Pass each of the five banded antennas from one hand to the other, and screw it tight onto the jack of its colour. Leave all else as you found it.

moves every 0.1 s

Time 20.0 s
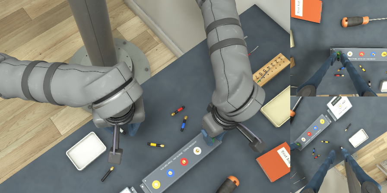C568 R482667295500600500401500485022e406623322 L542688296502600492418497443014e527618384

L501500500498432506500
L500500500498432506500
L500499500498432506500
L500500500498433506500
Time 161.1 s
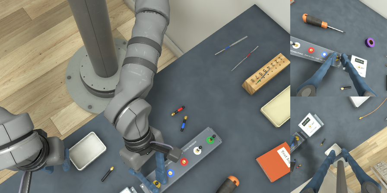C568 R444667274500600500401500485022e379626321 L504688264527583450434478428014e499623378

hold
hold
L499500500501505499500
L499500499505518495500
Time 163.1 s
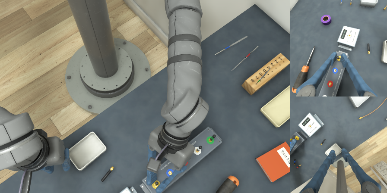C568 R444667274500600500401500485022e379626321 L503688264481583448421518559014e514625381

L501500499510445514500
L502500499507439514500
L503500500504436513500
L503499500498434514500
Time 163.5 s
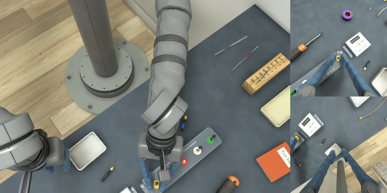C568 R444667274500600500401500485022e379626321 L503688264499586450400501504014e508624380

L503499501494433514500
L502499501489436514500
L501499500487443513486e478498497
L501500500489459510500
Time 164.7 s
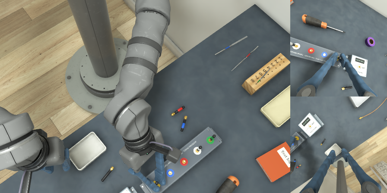C568 R444667274500600500401500485022e379626321 L504688264526583450429482433007e500623378

L498500499511553488500
L498500499509560487500
L497500500506564487500
L498500500501565486500
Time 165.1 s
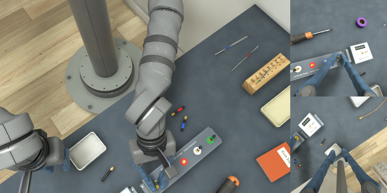C568 R444667274500600500401500485022e379626321 L503688264506586450401498483006e507623379

L498500500496566486500
L498499500492563485500
L498499500489557485500
L499499500489545487510
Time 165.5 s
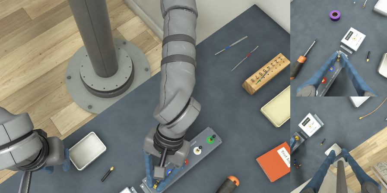C568 R444667274500600500401500485022e379626321 L502688264484584449413512548007e512624380

L499499500492528491507
hold
L500500500
hold
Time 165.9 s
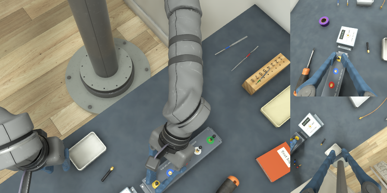C568 R444667274500600500401500485022e379626321 L502688264477582448428522566017e514625381

hold
hold
hold
hold
L501500500504486504500
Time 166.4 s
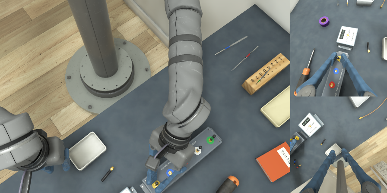C568 R444667274500600500401500485022e379626321 L502688264478582448428522566014e514625381

L501500500508471508500
L501500499510455512500
L501500499510445514500e486492495
L502500499507439514500
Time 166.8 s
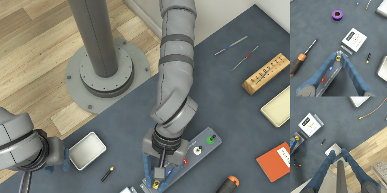C568 R444667274500600500401500485022e379626321 L502688264488585449407509537014e511624380

L503500500503436514500
L502500500498434514500
L503499501494433514500
L501499500490437514500
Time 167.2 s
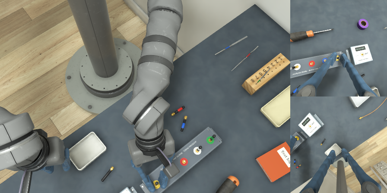C568 R444667274500600500401500485022e379626321 L503688264511586450405494469014e506623379

L502499501488443514486
L502500501489459510500
L501500500493476506500
L500500500
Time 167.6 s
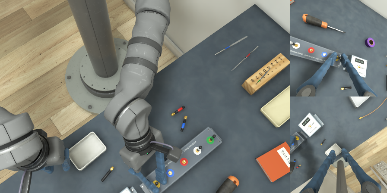C568 R444667274500600500401500485022e379626321 L504688264527583450433479429014e499623378

hold
hold
hold
L499500500503511497500
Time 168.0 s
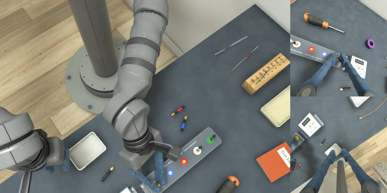C568 R444667274500600500401500485022e379626321 L504688264528582451435478427007e498623378

L499500500507525494500
L498500499510542490500
L498500499511553488500
L497500499509560487500
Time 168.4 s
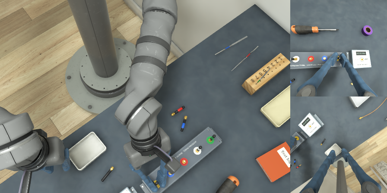C568 R444667274500600500401500485022e379626321 L504688264515585450409492459006e503623379

L497500500506563487500
L497500500501565486500
L498500500496566486500e524501505
L498499501492563485500
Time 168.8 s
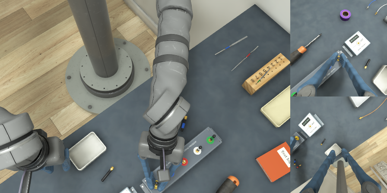C568 R444667274500600500401500485022e379626321 L503688264491586449404506526006e510624380

L499499501489557485500
L499499501489545487510
L500499500492528491508
hold
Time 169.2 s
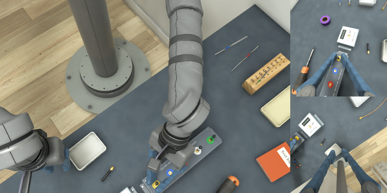C568 R444667274500600500401500485022e379626321 L502688264478582448427521565016e514625381

hold
L501500500502494501500
L501501500506480506500
L501500499509464510500
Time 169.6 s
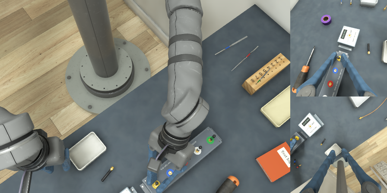C568 R444667274500600500401500485022e379626321 L502688264480583448421518559014e514625381

L501500499510450513500
L502500499509441514500
L502500500506437514500
L502500500501435514500
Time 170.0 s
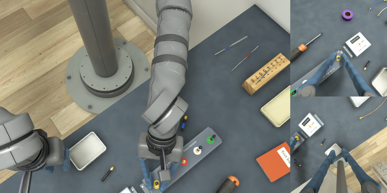C568 R444667274500600500401500485022e379626321 L503688264496586450401503513014e510623380

L502499500496433514500
L502499500492434514500
L502499500488439514500
L501499501488451512486
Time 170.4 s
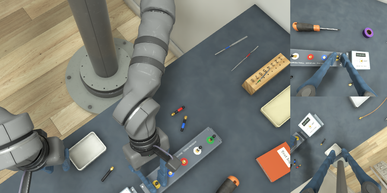C568 R444667274500600500401500485022e379626321 L503688264519585450416488447014e502623379

L501500501491468508500
L501500501495483504500
L500500500
hold
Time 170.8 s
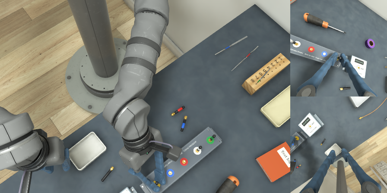C568 R444667274500600500401500485022e379626321 L504688264528582450435478427007e499624378

hold
L500500499501505499500
L499500499505518495500e511497500
L499500499509533492500
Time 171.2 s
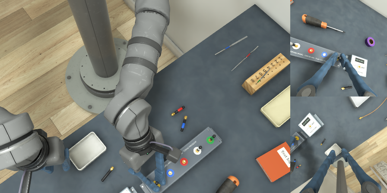C568 R444667274500600500401500485022e379626321 L504688264525583450429482433007e499623378

L498500499511548489500
L498500499511557488500
L498500499507562487500
L498500500503564487500
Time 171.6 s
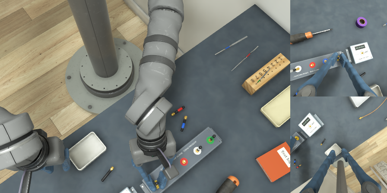C568 R444667274500600500401500485022e379626321 L503688264506587450402497483006e506622379

L498500500498565486500
L498500500494563486500
L498499500490559485500
L498499500489552485510
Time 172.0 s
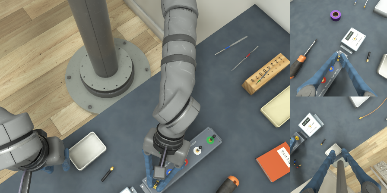C568 R444667274500600500401500485022e379626321 L502688264484584449412512547006e512624380

L499499500490538488508
hold
hold
hold
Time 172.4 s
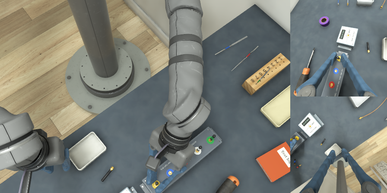C568 R444667274500600500401500485022e379626321 L502688264477582448428522566014e514625381

hold
L500500500500499500500
L500500500504488504500
L501500500507474508500
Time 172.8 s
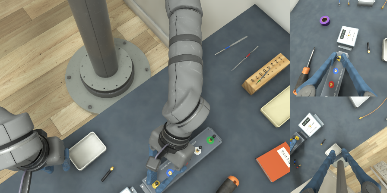C568 R444667274500600500401500485022e379626321 L502688264478582448427522565014e514625381

L501500499510458512500
L502500499510447513500
L502501500508441513500
L503500500504437513500e481493495
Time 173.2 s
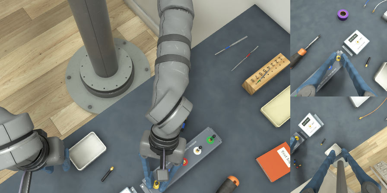C568 R444667274500600500401500485022e379626321 L503688264493586449403506524014e510624380

L502500500499435513500
L503499500495434514500
L502499500491437514500
L502499501488443514500
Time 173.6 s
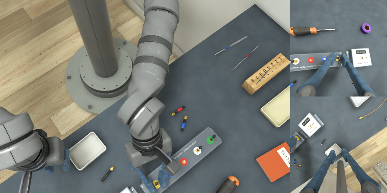C568 R444667274500600500401500485022e379626321 L504688264518585450414489450014e504623379

L501499501488455511486
L500500501492472507500
hold
hold
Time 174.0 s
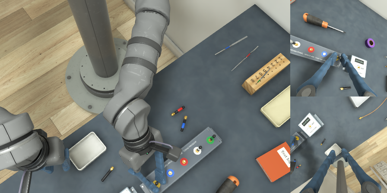C568 R444667274500600500401500485022e379626321 L504688264527582450434478428012e499623378

hold
hold
L500500499502507498500
L499500499506520495500
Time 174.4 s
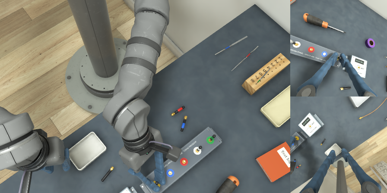C568 R444667274500600500401500485022e379626321 L504688264527583451433479429007e499623378

L499500499509536491500
L498500499511550488500
L498500499510559487500
L498500499506563487500
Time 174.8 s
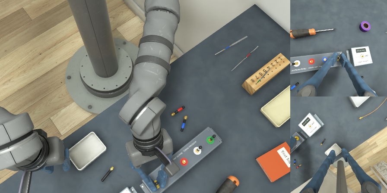C568 R444667274500600500401500485022e379626321 L503688264511586450405495470006e504623379

L498500499502564487500
L498500500497564486500
L498499500493562486500
L498499500490558485500
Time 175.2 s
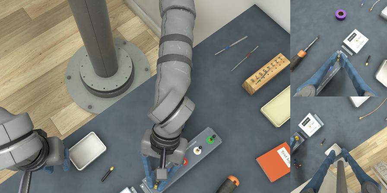C568 R444667274500600500401500485022e379626321 L503688264488585449407509536006e511624380

L498499500489550486510
L499499500491535489507
hold
hold
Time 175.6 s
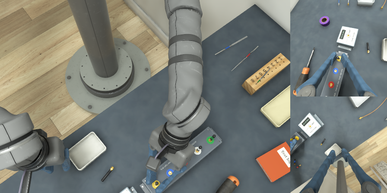C568 R444667274500600500401500485022e379626321 L502688264477582448428522566014e514625381

hold
hold
hold
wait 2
L500500500504486504500
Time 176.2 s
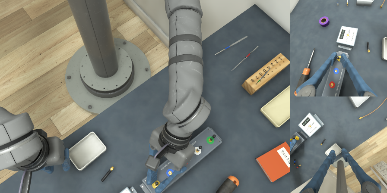C568 R444667274500600500401500485022e379626321 L502688264478582448429523566014e514625381

L501501499508471508500e496494497
L501500499510456512500
L502500499510446513500
L503501500507441514500
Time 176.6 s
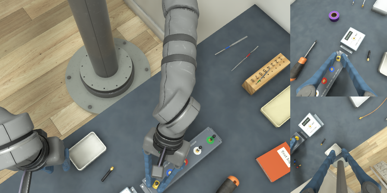C568 R444667274500600500401500485022e379626321 L503688264488585449408510537014e512624380

L502500500504437514500
L502500500499435514500
L502499500494434514500
L502499501490438513500
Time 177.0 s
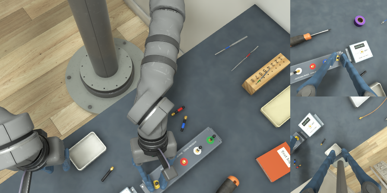C568 R444667274500600500401500485022e379626321 L503688264510586450404495471014e505623379

L502499501488443513486
L501499500489457511500
L501500500492473507500
L501500500
